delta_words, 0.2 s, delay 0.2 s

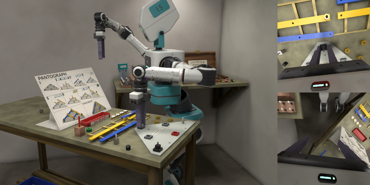R -253 113 1653, 0 100 0, 2 0 -100, 128. L 3 406 1125, 0 100 1, 51 -1 86, 27. Base. Camera 435, 0 22 98, 100 2 0

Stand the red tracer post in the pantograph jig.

R left 2 near 1 cw 2 tipright 1 close 3 L up 8 tipaway 0 B500500500
